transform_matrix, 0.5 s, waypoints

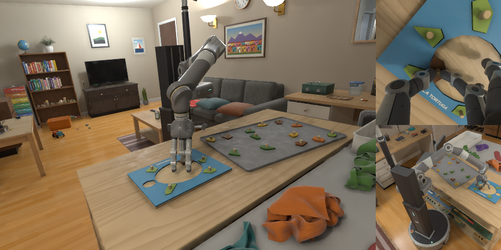R 447 -531 42, 0 0 -100, 50 -87 0, 7, tips 0 -17 175, 30 95 176, 0 13 177, -30 94 177. Base. Camera 1021 -1159 476, -62 72 -32, 77 63 -8
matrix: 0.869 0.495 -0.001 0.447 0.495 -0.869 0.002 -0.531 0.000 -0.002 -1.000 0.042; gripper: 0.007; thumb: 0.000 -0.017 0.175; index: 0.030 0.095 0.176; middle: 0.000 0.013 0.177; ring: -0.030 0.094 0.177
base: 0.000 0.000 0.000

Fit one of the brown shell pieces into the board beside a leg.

matrix: 0.869 0.495 -0.001 0.446 0.495 -0.869 0.002 -0.530 0.000 -0.002 -1.000 0.040; gripper: 0.000; thumb: 0.000 -0.013 0.174; index: 0.030 0.094 0.176; middle: 0.000 0.007 0.175
